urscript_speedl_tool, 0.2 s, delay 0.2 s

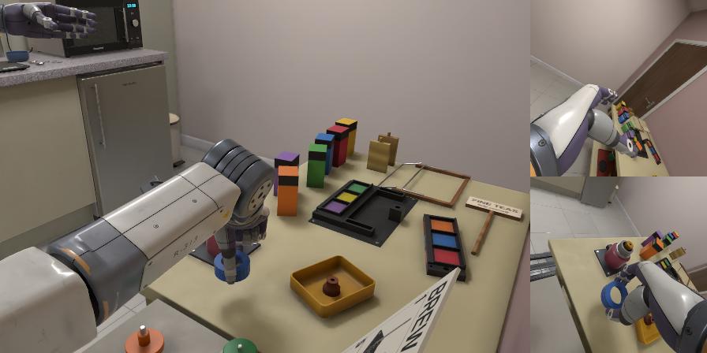R -43 399 543, 1 100 0, -1 0 100, 50, tips 15 14 124, 24 79 125, 6 78 125, -9 40 58, -21 40 53. L -416 85 969, 93 17 -31, -33 6 -94, 96, tips 15 12 123, 21 -106 124, 4 -106 125, -13 -107 122, -28 -104 102. Camera 471, 1 42 91, 100 -2 0

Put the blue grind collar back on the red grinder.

speedl(in_tool([-0.001, 0.169, -0.076, -0.02, -0.03, -0.76]), a=5) # right
rq_move(162) # right
set_thumb([0.000, 0.000, 0.000]) # right
set_index([0.000, 0.000, 0.000]) # right
set_middle([0.000, 0.000, 0.000]) # right
set_ring([0.002, 0.008, -0.002]) # right
set_little([-0.002, 0.004, -0.005]) # right
speedl(in_tool([0.000, 0.000, 0.000, 0.00, 0.00, 0.00]), a=5) # left
rq_move(0) # left
set_thumb([0.000, 0.000, 0.000]) # left
set_index([0.000, 0.000, 0.000]) # left
set_middle([0.000, 0.000, 0.000]) # left
set_ring([0.000, 0.000, 0.000]) # left
set_little([0.000, 0.000, 0.000]) # left
